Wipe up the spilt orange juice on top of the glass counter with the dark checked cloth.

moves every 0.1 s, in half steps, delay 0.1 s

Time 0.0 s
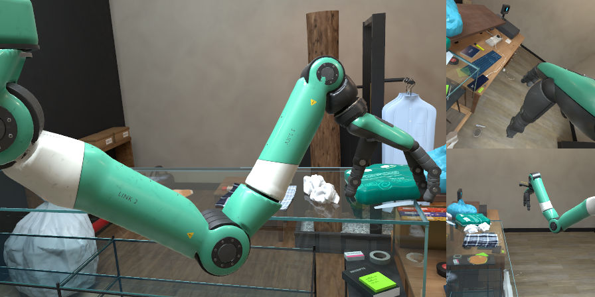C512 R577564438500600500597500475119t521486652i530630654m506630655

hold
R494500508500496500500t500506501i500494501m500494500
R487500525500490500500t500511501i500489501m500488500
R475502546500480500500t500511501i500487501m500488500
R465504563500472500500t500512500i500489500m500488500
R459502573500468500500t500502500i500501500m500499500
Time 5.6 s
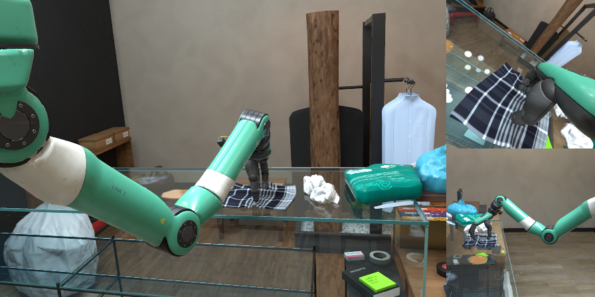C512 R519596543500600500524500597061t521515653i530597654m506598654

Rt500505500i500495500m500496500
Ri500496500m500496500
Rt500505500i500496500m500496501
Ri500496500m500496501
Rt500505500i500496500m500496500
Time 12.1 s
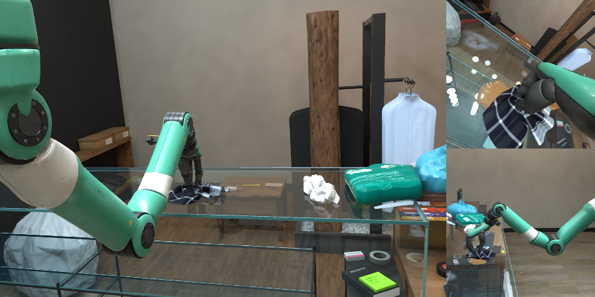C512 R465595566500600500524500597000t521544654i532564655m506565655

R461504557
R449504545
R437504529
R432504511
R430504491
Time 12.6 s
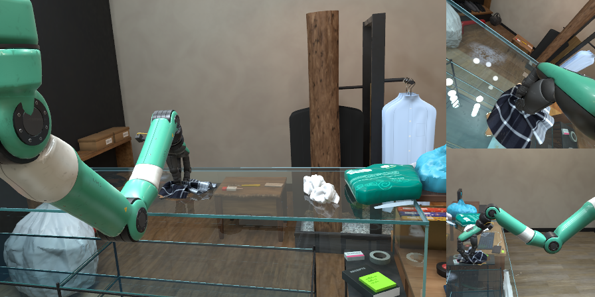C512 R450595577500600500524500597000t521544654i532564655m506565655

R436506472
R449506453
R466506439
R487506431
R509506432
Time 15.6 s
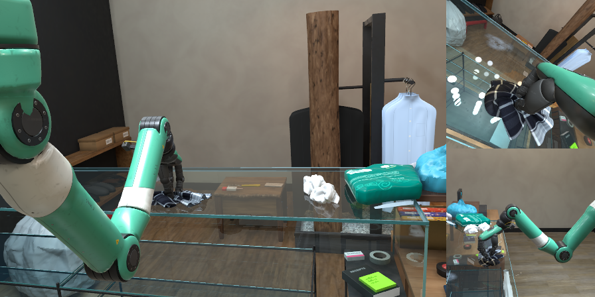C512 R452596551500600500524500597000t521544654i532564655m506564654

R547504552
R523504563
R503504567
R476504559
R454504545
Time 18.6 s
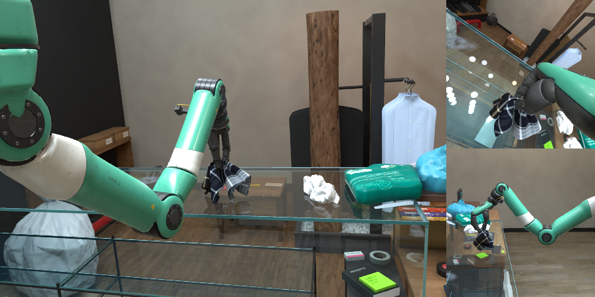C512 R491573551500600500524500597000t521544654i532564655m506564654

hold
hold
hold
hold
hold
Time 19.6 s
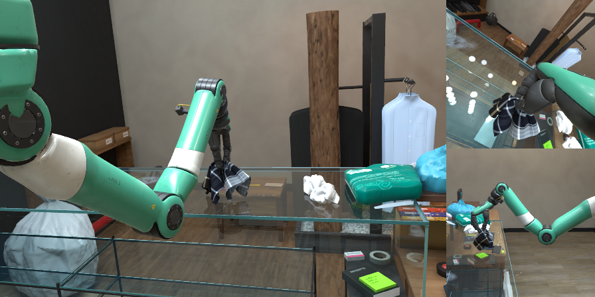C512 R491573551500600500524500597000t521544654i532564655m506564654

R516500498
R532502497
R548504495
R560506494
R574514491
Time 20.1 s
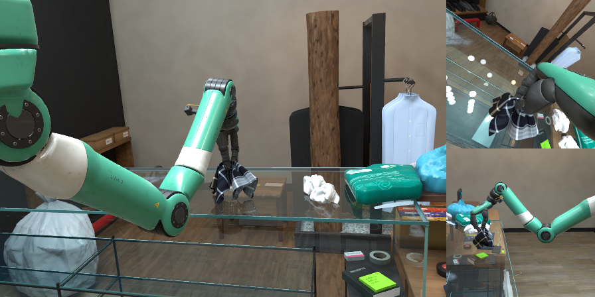C512 R501574550500600500524500597000t521544654i532564655m506564654

R578528491
R562550493
R546566494
R530564496
R519554497
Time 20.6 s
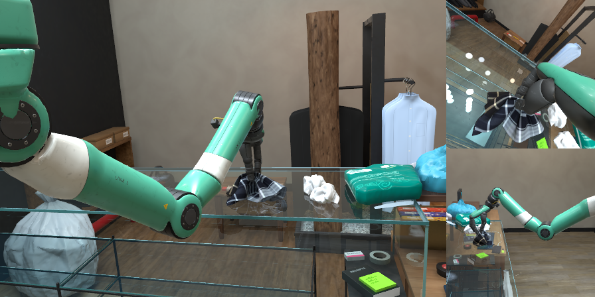C512 R517587548499600499524501597000t521544654i532564655m506564654

R509538500
R507526499
hold
R500504500
R500500500
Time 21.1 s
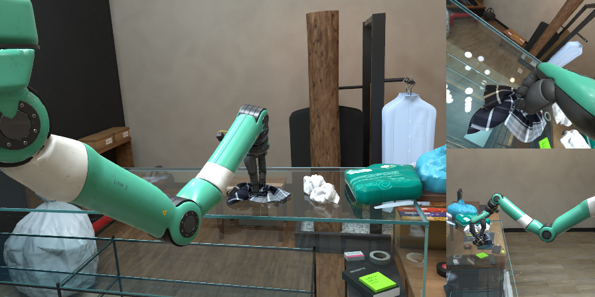C512 R519593548500600500524500597000t521544654i532564655m506564654

hold
hold
R500496500t503529489i497484493m500492496
R500494500t502515494i498497498m500503499
R500492500t501488500i499517502m499525502
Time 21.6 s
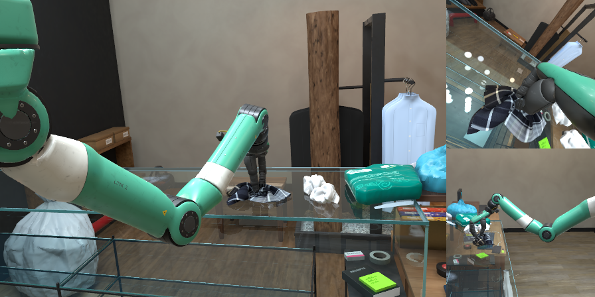C512 R519593548500600500524500597000t520544654i530565655m506565654

R500490500t502472500i500539500m500538500
R500486500t501466501m500533500
R500480500t500473499i499520498m501517498
R500468500t499488499i500509499m500507500
R500456500m500503500
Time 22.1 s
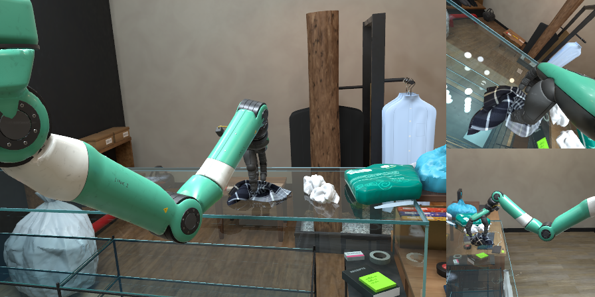C512 R519588548500600500524500597072t521511653i530602655m506604654

R499440497
R499426493
R497420483
R494420475
R493432471
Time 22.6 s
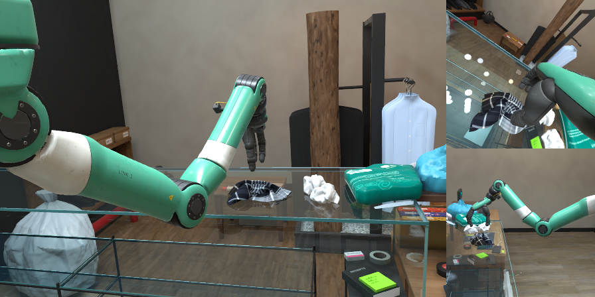C512 R518570546500600500524500597075t521510653i530605655m506606655

R493448471
R495472482
hold
hold
R500500500
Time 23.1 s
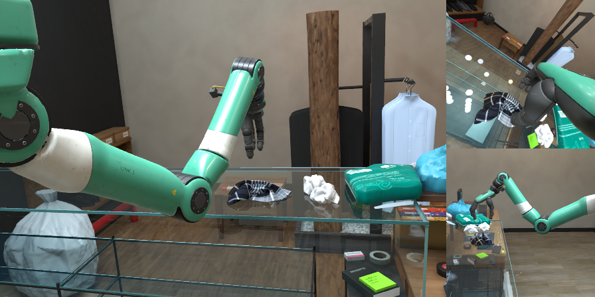C512 R517561541500600500524500597075t521510653i530605655m506606655

hold
hold
hold
hold
hold
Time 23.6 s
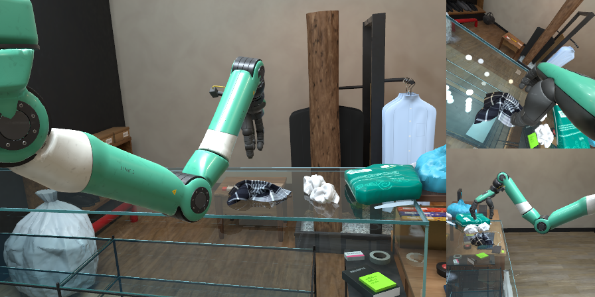C512 R517561541500600500524500597075t521510653i530605655m506606655

hold
hold
hold
hold
hold
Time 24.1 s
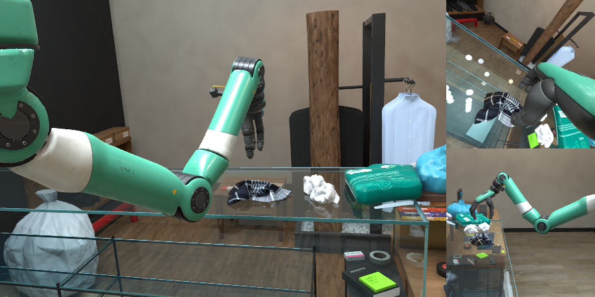C512 R517561541500600500524500597075t521510653i530605655m506606655

hold
hold
hold
hold
hold
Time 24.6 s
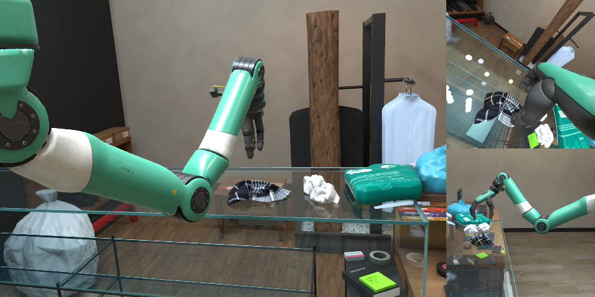C512 R517561541500600500524500597075t521510653i530605655m506606655

done
